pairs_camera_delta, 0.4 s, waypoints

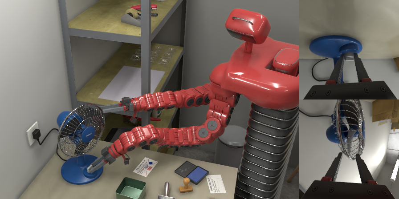R -216 47 1717, -90 14 -41, 43 23 -87, 43. L -278 332 1773, -76 58 29, 8 52 -85, 30. Camera 1276, 1 -85 -53

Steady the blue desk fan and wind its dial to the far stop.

R: position x=-1 y=+1 z=-1 rotation rx=+0.0 ry=-0.1 rz=-0.1 grip=-1 | L: position x=-1 y=+1 z=-1 rotation rx=-0.2 ry=+18.2 rz=+8.8 grip=-30
